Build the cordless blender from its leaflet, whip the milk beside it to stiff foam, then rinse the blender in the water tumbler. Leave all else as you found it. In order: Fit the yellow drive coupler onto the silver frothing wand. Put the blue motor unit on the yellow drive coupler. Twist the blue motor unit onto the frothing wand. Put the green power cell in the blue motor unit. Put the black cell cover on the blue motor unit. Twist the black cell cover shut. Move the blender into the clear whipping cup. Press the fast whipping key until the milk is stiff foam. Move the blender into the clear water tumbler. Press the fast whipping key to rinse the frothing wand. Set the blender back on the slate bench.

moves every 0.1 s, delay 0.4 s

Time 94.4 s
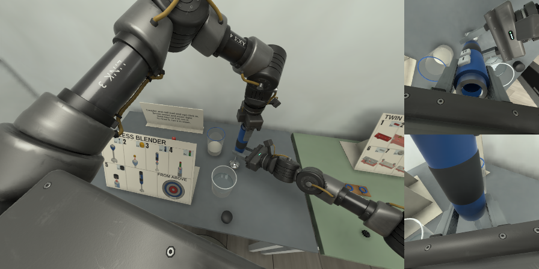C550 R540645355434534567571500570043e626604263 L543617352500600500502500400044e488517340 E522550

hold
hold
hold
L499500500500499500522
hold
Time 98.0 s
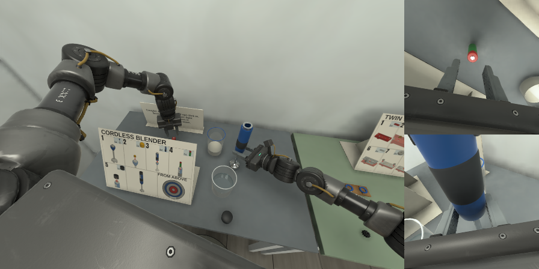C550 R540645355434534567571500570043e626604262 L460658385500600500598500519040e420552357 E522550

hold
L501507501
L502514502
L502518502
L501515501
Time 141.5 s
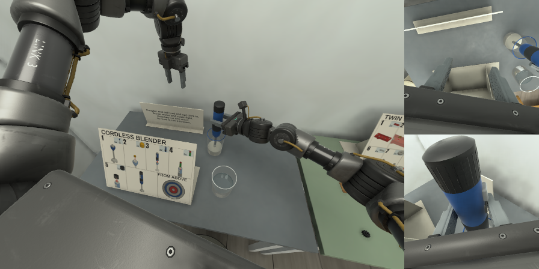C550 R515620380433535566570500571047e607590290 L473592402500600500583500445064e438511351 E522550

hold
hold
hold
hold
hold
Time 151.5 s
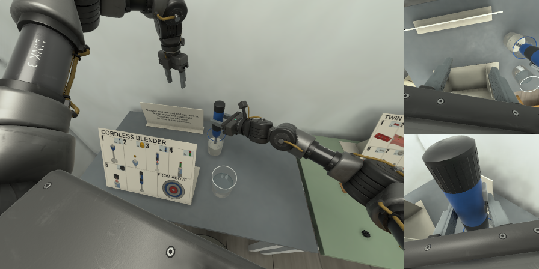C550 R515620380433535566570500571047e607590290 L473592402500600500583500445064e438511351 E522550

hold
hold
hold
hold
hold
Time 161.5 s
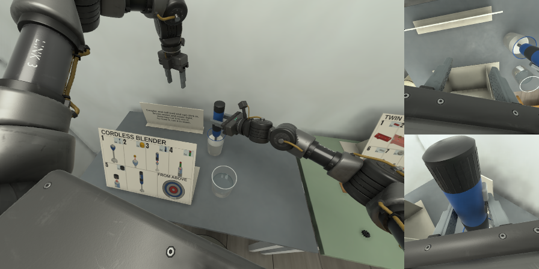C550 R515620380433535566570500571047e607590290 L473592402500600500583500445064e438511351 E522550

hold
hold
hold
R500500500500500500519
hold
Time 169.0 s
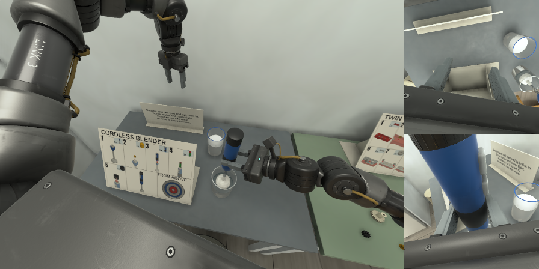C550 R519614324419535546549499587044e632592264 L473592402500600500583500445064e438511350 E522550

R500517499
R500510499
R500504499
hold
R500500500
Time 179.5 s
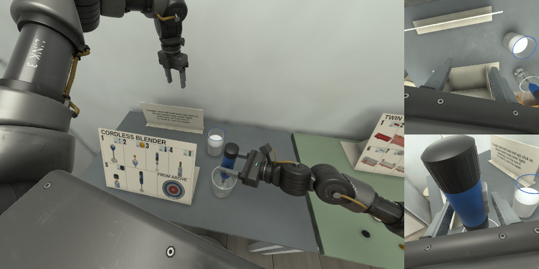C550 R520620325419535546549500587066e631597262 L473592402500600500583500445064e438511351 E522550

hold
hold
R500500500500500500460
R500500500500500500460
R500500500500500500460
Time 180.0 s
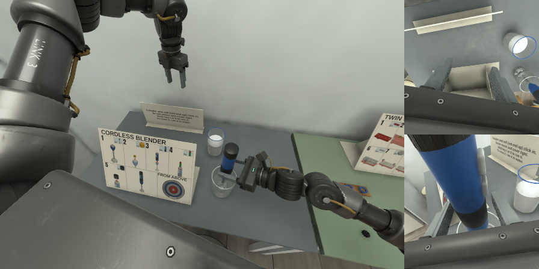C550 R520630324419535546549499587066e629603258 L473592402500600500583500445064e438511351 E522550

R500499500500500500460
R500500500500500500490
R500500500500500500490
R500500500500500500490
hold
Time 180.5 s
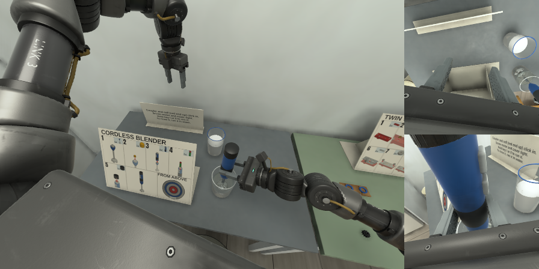C550 R520630324419535546549499587044e630603258 L473592402500600500583500445064e438511351 E522550

hold
hold
hold
hold
R500487500
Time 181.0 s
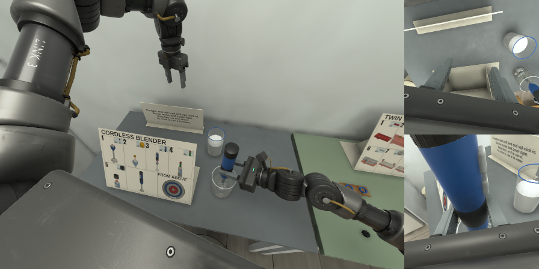C550 R520630324419535546549499587044e630603258 L473592402500600500583500445064e438511351 E522550

R500474500
R499458500
R500452500e509470516
R500448500e509465518
R500449500e507464518
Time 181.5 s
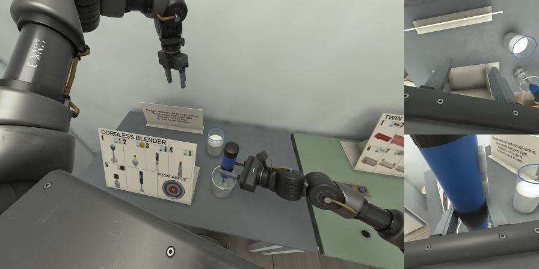C550 R520627324419535546549500587044e630602258 L473592402500600500583500445064e438511351 E522550

R499448500e506463518
R501449502
R506455509
R512463519
R521480531500500500500
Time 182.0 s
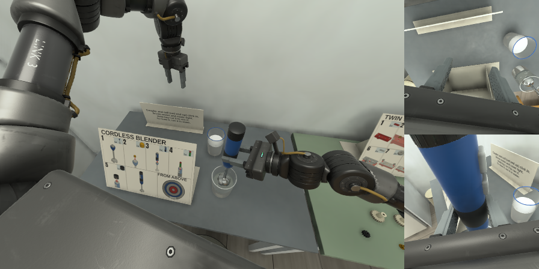C550 R520604324419535546549500587044e634588266 L473592402500600500583500445064e438511351 E522550

R527498540
R529518543
R527531540
R523544534e495519498
R518549527
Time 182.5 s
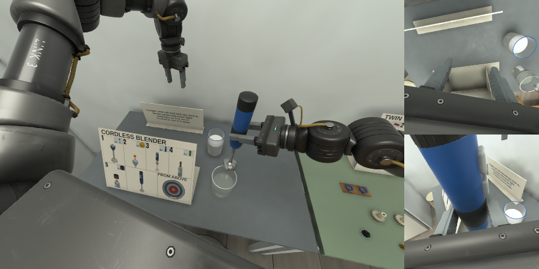C550 R526587334419536546549500587044e636572272 L473591402500600500583500445064e439511351 E522550

R513554519
R509555513
R506550507
R503539504
R501528500
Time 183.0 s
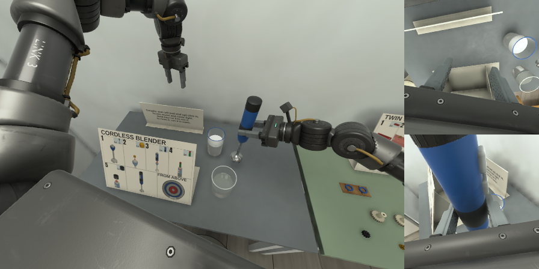C550 R537607351418535546549500587044e634579270 L473592402500600500583500445064e438511350 E522550

R500519499
R500511499
R500508499
hold
hold
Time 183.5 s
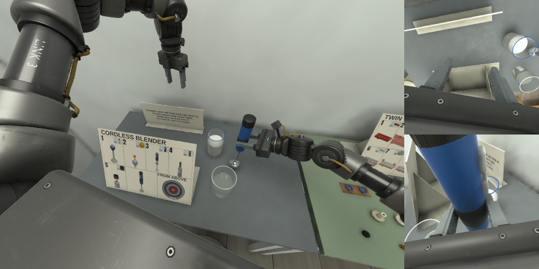C550 R539627354419535546549500587044e629591269 L473592402500600500583500445064e438511350 E522550

hold
R499500499500500500536
hold
hold
R500501500
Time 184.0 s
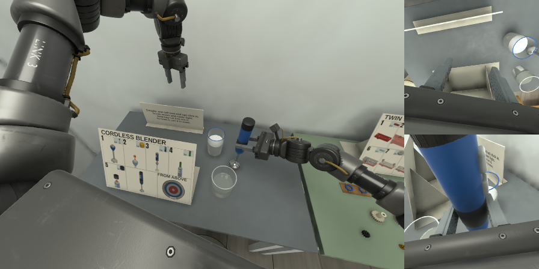C550 R539631355419535546549500587044e629593269 L473592402500600500583500445064e438511350 E522550

hold
hold
R504498497
R512494493
R520490489
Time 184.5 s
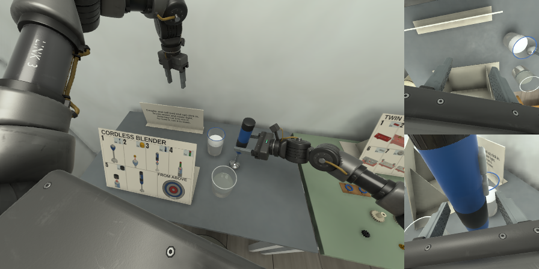C550 R539631355419535546549499587080e629593269 L473592402500600500583500445064e438511351 E522550

R525488486
R527486484
R527482484
R527478485
R525475486
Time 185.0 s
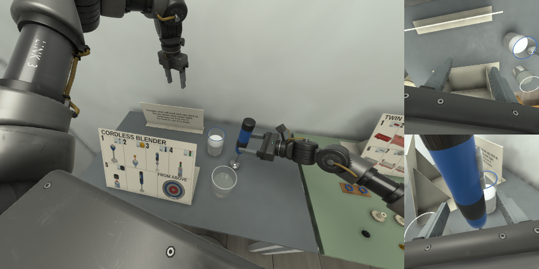C550 R545628352419535546549500587080e632591266 L473592402500600500583500445064e439511351 E522550

R522475487
R517480490
R511487494
hold
hold
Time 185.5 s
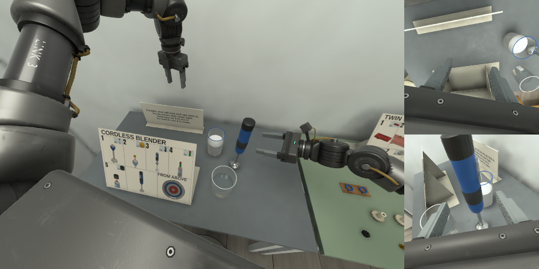C550 R558618344419535546549499587080e642584256 L473592402500600500583500445064e438511351 E522550

hold
hold
hold
hold
hold
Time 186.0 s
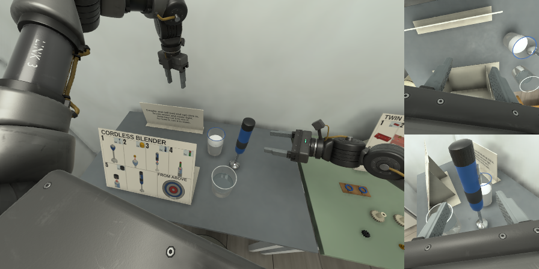C550 R562614342419535546549500587080e645580252 L473592402500600500583500445064e438511351 E522550

hold
hold
hold
hold
hold
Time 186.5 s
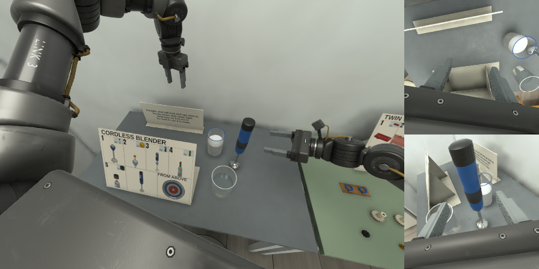C550 R562614342419535546549500587080e645580252 L473592402500600500583500445064e438511351 E522550

hold
hold
hold
hold
hold
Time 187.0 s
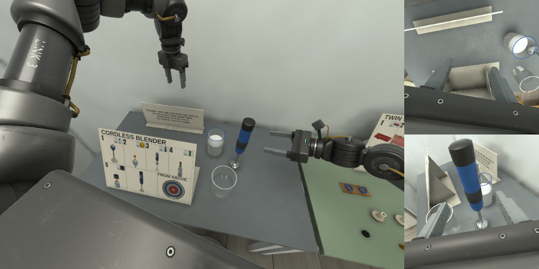C550 R562614342419535546549500587080e645580252 L473592402500600500583500445064e438511351 E522550

hold
hold
hold
hold
hold
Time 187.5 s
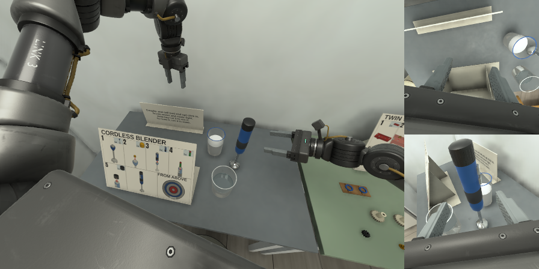C550 R562614342419535546549500587080e645580252 L473592402500600500583500445064e438511351 E522550

done
